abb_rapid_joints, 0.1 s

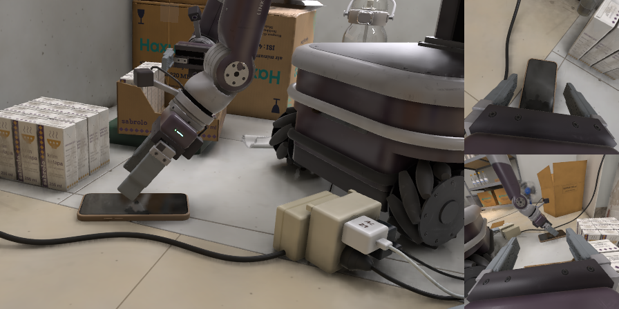R joints 62 75 73 8 -121 -99 -161, 339 -313 180, 51 86 -7, 86 -51 4, 94. L joints -36 101 -14 81 28 -28 166, 527 -90 54, 61 -17 -77, -34 -94 -6, 94. Torso joints 117. Camera 725 577 348, -46 -82 -34, -88 46 6
T_ROB_R: MoveAbsJ [62.5,75.0,72.5,7.6,-120.6,-98.9,-161.0], vmax, fine, tool0;
T_ROB_R: g_MoveTo 94.0;
T_ROB_L: MoveAbsJ [-35.9,100.9,-14.2,80.8,27.5,-27.9,165.5], vmax, fine, tool0;
T_ROB_L: g_MoveTo 94.0;
Set_torso [116.8];

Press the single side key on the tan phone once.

T_ROB_L: MoveAbsJ [-35.7,106.2,-14.6,73.1,30.1,-25.9,162.8], vmax, fine, tool0;
